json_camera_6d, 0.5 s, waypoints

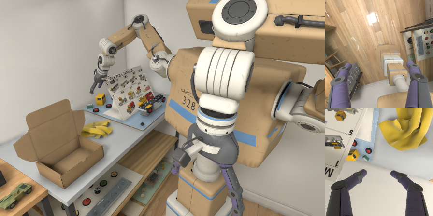R -400 -113 1167, -46 60 66, -32 58 -75, 56, tips 0 -37 146, 0 36 147. L 79 159 379, -3 89 46, -69 -35 63, 126, tips 0 75 146, 0 -74 147. Base. Camera 690, 3 -89 -46
{"right": {"position": [-0.400, -0.113, 1.167], "rotation": [0.829, 0.555, 0.071, -0.324, 0.580, -0.748], "gripper": 0.056, "thumb": [0.000, -0.037, 0.146], "index": [0.000, 0.036, 0.147]}, "left": {"position": [0.079, 0.159, 0.379], "rotation": [-0.722, 0.299, -0.623, -0.691, -0.352, 0.631], "gripper": 0.126, "thumb": [0.000, 0.075, 0.146], "index": [0.000, -0.074, 0.147]}, "base": [0.000, 0.000, 0.000]}

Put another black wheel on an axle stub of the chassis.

{"right": {"position": [-0.422, -0.076, 1.220], "rotation": [0.801, -0.136, 0.583, 0.346, 0.900, -0.266], "gripper": 0.057, "thumb": [0.000, -0.037, 0.146], "index": [0.000, 0.036, 0.147]}, "left": {"position": [0.079, 0.159, 0.379], "rotation": [-0.722, 0.299, -0.624, -0.691, -0.353, 0.631], "gripper": 0.126, "thumb": [0.000, 0.075, 0.146], "index": [0.000, -0.074, 0.147]}, "base": [0.000, 0.000, 0.001]}
